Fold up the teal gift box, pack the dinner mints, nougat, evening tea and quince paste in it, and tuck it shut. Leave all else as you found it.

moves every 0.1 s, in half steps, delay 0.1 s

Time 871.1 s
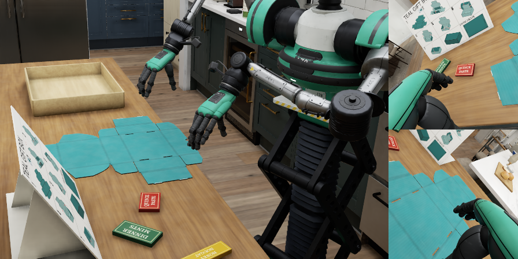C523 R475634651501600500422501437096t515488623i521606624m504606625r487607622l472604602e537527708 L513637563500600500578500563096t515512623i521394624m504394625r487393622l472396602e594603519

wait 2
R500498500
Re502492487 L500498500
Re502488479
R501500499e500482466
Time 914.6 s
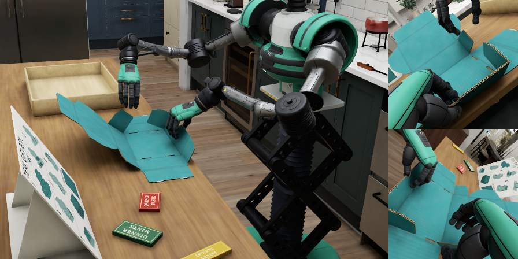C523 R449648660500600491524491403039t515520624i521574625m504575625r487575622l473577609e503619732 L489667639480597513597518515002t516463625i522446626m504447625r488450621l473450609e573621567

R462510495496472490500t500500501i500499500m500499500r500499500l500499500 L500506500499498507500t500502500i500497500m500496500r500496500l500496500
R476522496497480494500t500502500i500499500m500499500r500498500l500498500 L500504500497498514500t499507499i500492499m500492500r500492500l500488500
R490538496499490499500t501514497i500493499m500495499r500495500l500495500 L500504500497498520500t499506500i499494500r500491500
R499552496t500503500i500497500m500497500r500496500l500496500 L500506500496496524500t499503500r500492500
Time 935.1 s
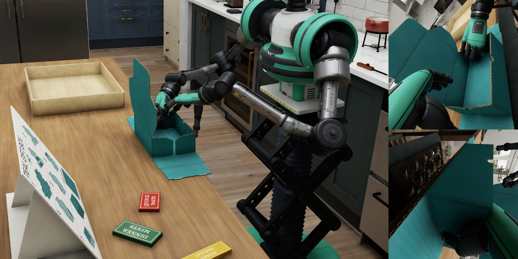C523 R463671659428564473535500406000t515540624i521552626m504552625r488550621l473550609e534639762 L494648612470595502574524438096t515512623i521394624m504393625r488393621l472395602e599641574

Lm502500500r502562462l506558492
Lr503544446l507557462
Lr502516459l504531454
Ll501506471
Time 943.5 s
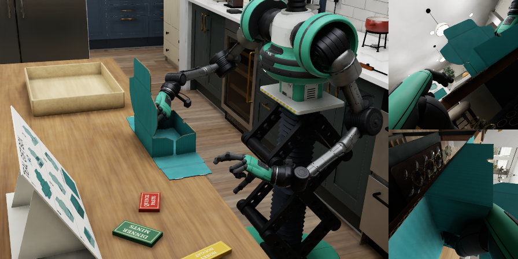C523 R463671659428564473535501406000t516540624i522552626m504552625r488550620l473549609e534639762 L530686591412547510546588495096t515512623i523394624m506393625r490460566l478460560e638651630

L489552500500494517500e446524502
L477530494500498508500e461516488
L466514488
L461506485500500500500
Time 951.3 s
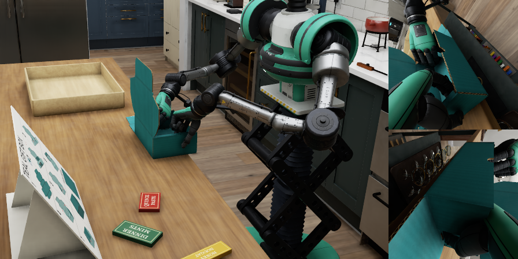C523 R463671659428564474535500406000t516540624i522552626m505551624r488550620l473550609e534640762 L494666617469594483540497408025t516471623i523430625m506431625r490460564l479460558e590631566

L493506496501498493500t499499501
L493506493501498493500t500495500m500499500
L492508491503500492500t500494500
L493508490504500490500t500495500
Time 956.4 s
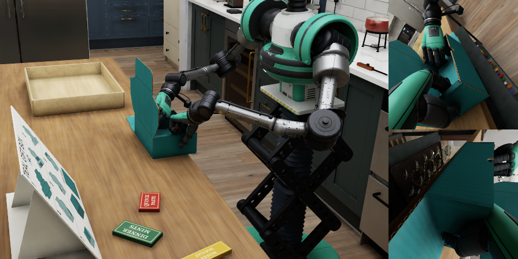C523 R463671659428564474534500406000t516540624i522552626m505551624r488550620l473550609e534640762 L494666615472596507539518410004t515459623i523441623m507440624r490456557l478458551e594633566

L497500497520500506500
L497500500518498507500
L497498500517498506500
hold
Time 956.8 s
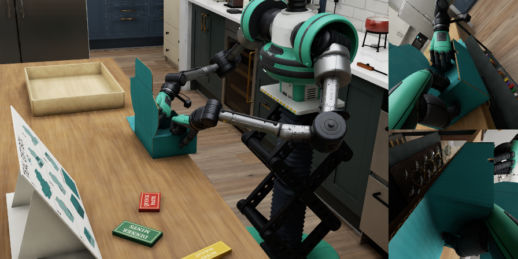C523 R463671659428564474534500406000t516540624i522552626m505551624r488550620l473550609e534640762 L494665614467592519538531413004t514459623i523441624m507439625r490456557l478458551e598634567

Lt504473486m498515492
hold
hold
L496502504492500497500t504479490i499508497m499511494e492490494
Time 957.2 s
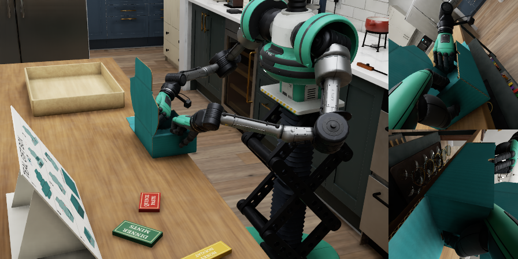C523 R463671659428564473534500406000t516540624i522552626m505551624r488550620l473550609e534639762 L494665614466592521538534414004t514458622i523440624m507439625r490457556l478458551e598635567

L494502506483500494500t503484494i500506498m499509496
L493502507477500491500t503488496i500504499m499507497
L494504508473500487500t502490497i500503499m499506497
L496504510472502486500t501491497
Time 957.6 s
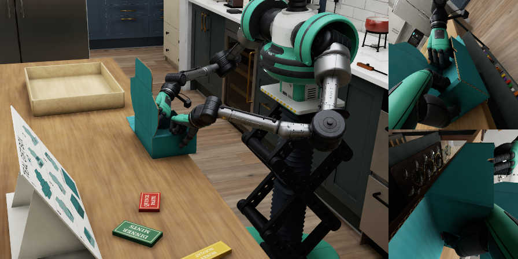C523 R463671659428564474534500406000t516540624i522552626m505551624r488550620l473550609e534639762 L493665614472596507540518410005t515459623i523439624m506438625r490457554l478458551e593631566

L496506510472502486500t501492497i499502499
L496508507473500487500t501492497i500501500m500504499
L496508504477500488500t501492497m500502499
L497506503485500493500t501493498m500502500
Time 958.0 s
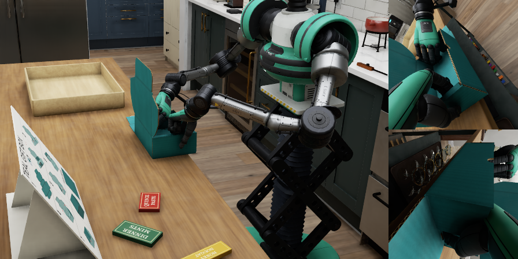C523 R463671659428564474534500406000t516540624i522552626m505551624r488550620l473550609e534639762 L493666615479597491540500408006t515460624i523440624m506440624r490457556l478458551e588630566

hold
Li499500500m500502500
hold
Lt502490496i500502499m500503498
Lt503480491i499508497m499508496r500500501l501501501
L497506500501500499500t504471485i498512495m499513494
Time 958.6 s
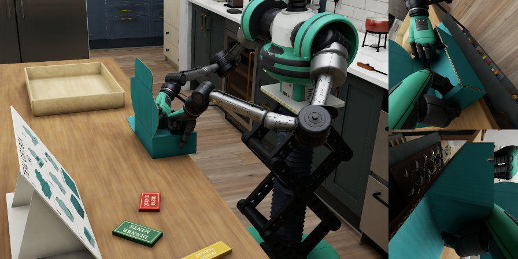C523 R463671659428564474534500406000t516540624i522552626m505551624r488550620l473550609e534639762 L493666615481597486540495408005t515459623i523440624m506439624r490457556l478458551e585629566

L499504501507500501500
L497504500511500503500i499512495
L499504499514500506500t505471485r499500499l500499499
L499502499515498507500i499511496
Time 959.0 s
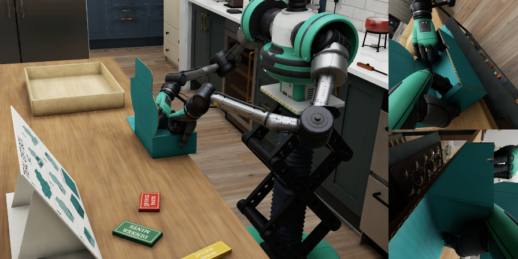C523 R463671659428564474534500406000t516540624i522552626m505551624r488550620l473550609e534639762 L493666615478597493540503408004t515459623i523441623m506440624r490456557l479459551e588630566

L499502499518498507500
L499502499520500506500
L499502496520500506500
L497502497520500506500
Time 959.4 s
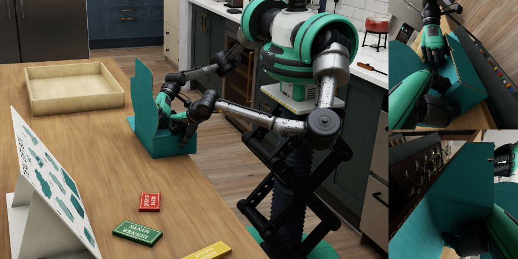C523 R463671659428564474534500406000t516540624i522552626m505551624r488550620l473550609e534639762 L493666615473596505539516409004t515460623i523441624m506440625r489456557l478458551e593631566

L497500497521498507500
L497500497521498507500
L499500499518500507500
L499500499514500506500
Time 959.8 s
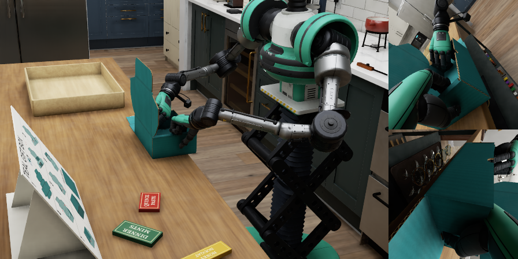C523 R463671659428564474534500406000t516540624i522552626m505551624r488550620l473550609e534639762 L493665614467593518537530412004t515459623i523441624m506439625r489456557l478458551e597633566

L497500500510498502500
Lt505473486i498512495m499515492
hold
hold
L496500504492500497500t504479491i498509496m500512494
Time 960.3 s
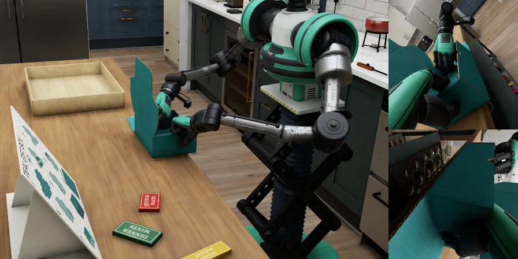C523 R463671659428564474534500406000t516540624i522552626m505551624r488550620l473550609e534639762 L494665614466592521538534414004t514458623i523440624m505438625r489457556l478458550e598634567

L494502506482500493500t504484493i499507497m501509495
L494502506476500490500t504487495i499506498m501507496
L494502508473500487500t503490497i499505499m500506497
L496504510472502486500t502492498i499504499m499507497
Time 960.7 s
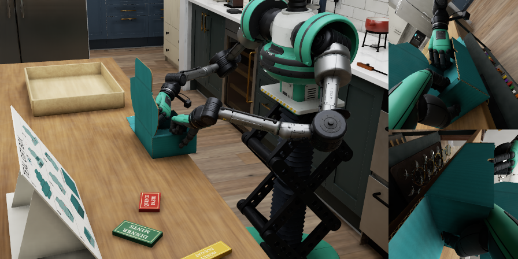C523 R463671659428564474534500406000t516540624i522552626m505551624r488550620l473550609e534639762 L493666614471595509539520410005t515458623i523439624m506438625r490458554l478458550e593631566

L494506508472502486500t501493497m499506497
L496508504473500487500t501491497m500505498
L497508503476500490500t501491497i500502499m500503499
L497506503485500493500t502492498m500502500
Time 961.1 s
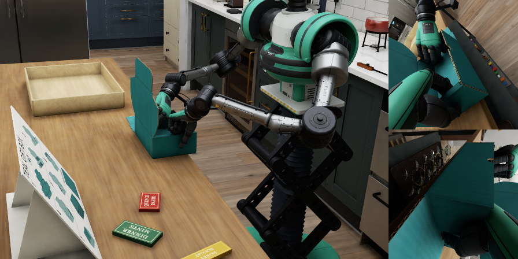C523 R463671659428564474534500406000t516540624i522552626m505551624r488550620l473550609e534639762 L493666615479597491540500408005t515460624i523441624m506440624r489457555l478458551e586629566

hold
Li500501500
Lt501492497
Lt501489496i500503499m500504499r500500501l500501501
Lt503478491i499508497m500509497r500500502
Lt504469485i498513495m500513494r500500501
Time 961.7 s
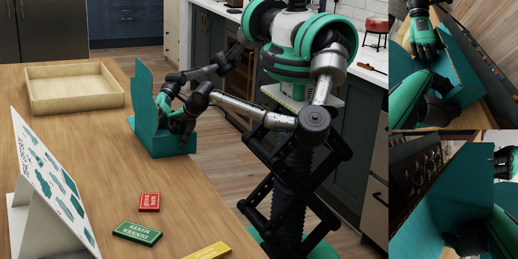C523 R463671659428564474534500406000t516540624i522552626m505551624r488550620l473550609e534639762 L493666615481597487540495408005t515460624i523440624m506440624r490457556l478458551e585629566

L499506499504500501500t504469484
L499506499511500503500i498513495m499514493r500500499
L500504497516500504500
L500504497517500506500l501499499
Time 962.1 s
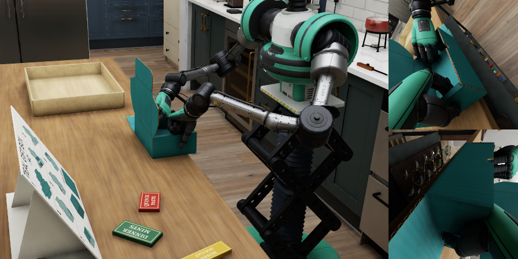C523 R463671659428564474534500406000t516540624i522552626m505551624r488550620l473550609e534639762 L493666615479597492540501408003t515459624i523441624m507440624r490457556l478459552e588630566

L499504499517500506500
L499502499518500507500
L500502497518498507500
L499502496518498507500
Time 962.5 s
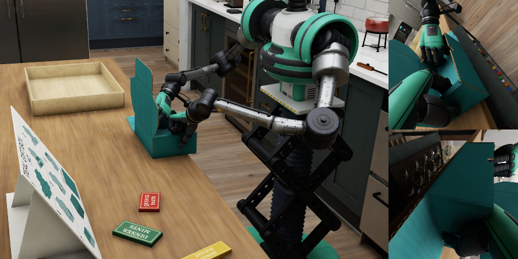C523 R463671659428564474534500406000t516540624i522552626m505551624r488550620l473550609e534639762 L493666615473596504539515409004t515459624i523442624m506440625r490457557l478458551e593631566

L497500497518500507500
L497500497520500506500
L499500499520498506500
L499500499517498506500
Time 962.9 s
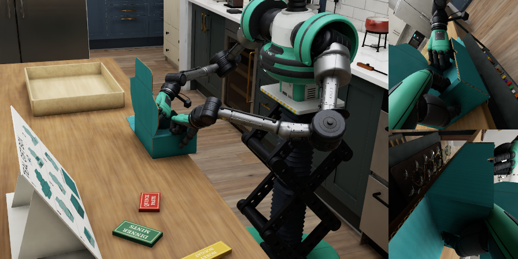C523 R463671659428564474534500406000t516540624i522552626m505551624r488550620l473550609e534639762 L493666614468593516538528412004t515459624i523441624m507440625r490457557l478458551e597633566

hold
Lt506472486m499517491
hold
hold
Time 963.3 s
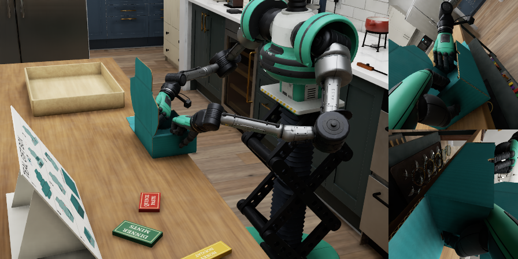C523 R463671659428564474534500406000t516540624i522552626m505551624r488550620l473550609e534639762 L493665614466592521538534414004t515458623i524440624m508439626r490457556l478458551e598633567

L496500504493500496500t504478490i498511495m497513493
L497500506485502493500t503483493i498509496m497511494
L496500507476502490500t503486495i498507497m498509495
L494504508473500487500t503489496i499506498m499508496
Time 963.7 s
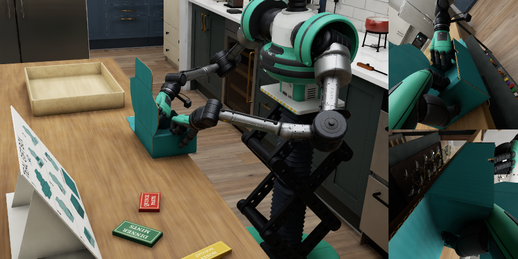C523 R463671659428564474534500406000t516540624i522552626m505551624r488550620l473550609e534639762 L493665614470595512539523411005t515458623i523440624m506438626r490458555l478458550e595632566

L494504508470500487500t503491497m499507497r500499501
L496506507470500487500t502492497i499505498
L496508507473500487500i499504499m500506498
L496508504477500488500t502491497i500502499m500504498
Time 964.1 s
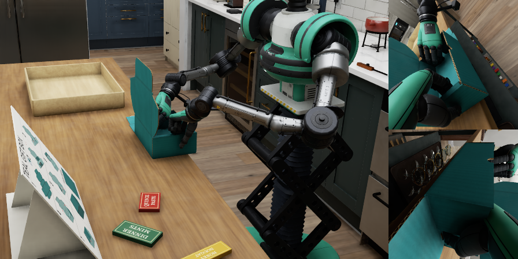C523 R463671659428564474534500406000t516540624i522552626m505551624r488550620l473550609e534639762 L493666615478597492540502408005t515461624i523441624m506440625r490457556l478458551e588630566

L497506500485500493500t502491497m500503499
Li500501500
L499506499499500499500m500502499
hold
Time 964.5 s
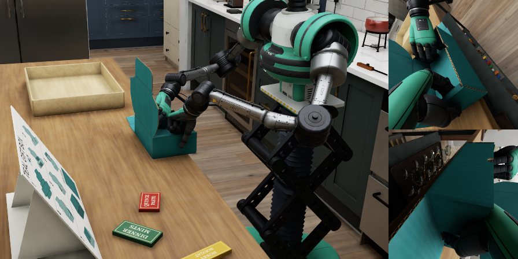C523 R463671659428564474534500406000t516540624i522552626m505551624r488550620l473550609e534639762 L493666615481597486540495408006t515461624i523440624m506440624r490457556l478458551e585629566

Lt502488496i499503499m500504499l500501501
Lt503478491i499509497m500509497r500500501
Lt504469485i498514495m499514494
L499506499506500500500
L499506499511500503500t504469484i498513494r500500499
L500504497514500506500e520498492
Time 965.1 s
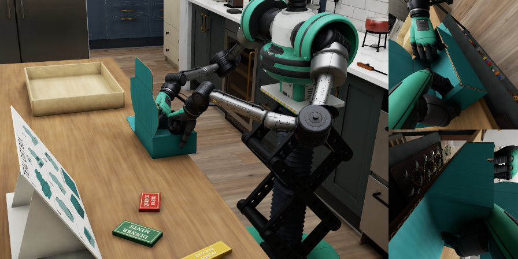C523 R463671659428564474534500406000t516540624i522552626m505551624r488550620l473550609e534639762 L493666615480597490540498408003t515459624i523441624m505441624r490457557l478459552e587629566

L499504496515500507500l500500499
L497504497518500507500
L497502497518500507500
L499502496518498507500
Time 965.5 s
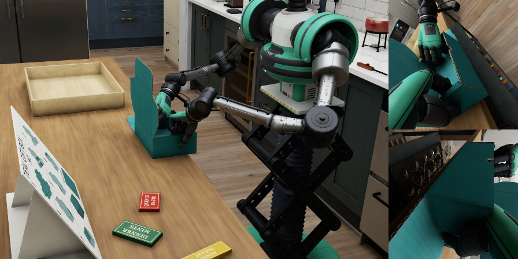C523 R463671659428564474534500406000t516540624i522552626m505551624r488550620l473550609e534639762 L493666615474597501539511409004t515460624i523442624m505441625r490457556l478459551e592630565

L499502496520498506500
L497500497520500506500
L497500497518500507500
L499500499518498507500
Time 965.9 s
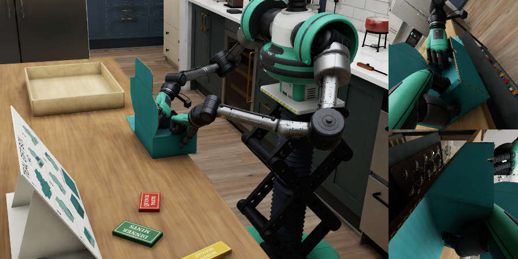C523 R463671659428564474534500406000t516540624i522552626m505551624r488550620l473550609e534639762 L493666615469594513538525411004t515459624i523441624m505440625r490456557l478459551e596631565

L499500499517498506500
L497500500t505470485m500516492
hold
hold
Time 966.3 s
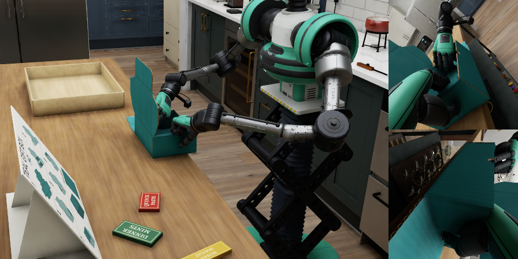C523 R463671659428564474534500406000t516540624i522552626m505551624r488550620l473550609e534639762 L494665614466592521538534414004t514458623i523440624m505439626r490457556l478459551e598632566

L494500503493500496500t505475488i498513495m500515492l501499500
L494502506483500491500t504481492i498510497m501512494
L496502507476500490500t504485494i498508497m501510495
L496502507475500488500t503487496i499507498m500508496
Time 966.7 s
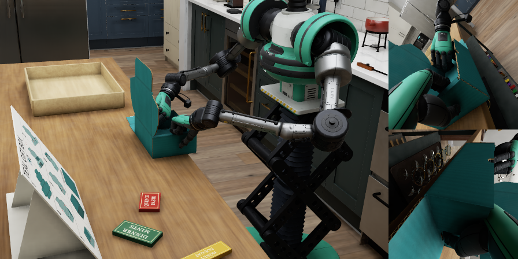C523 R463671659428564474534500406000t516540624i522552626m505551624r488550620l473550609e534639762 L494666614469594513539525411004t515459623i523440624m506439626r490457555l478458550e595631565

L496504507473500487500t502489496i499506498
L496506507472500486500t502490496i499505498m499507496
L496508504473500487500t502491497i499504499m500506498
L496508504476500490500i500503499m500504498
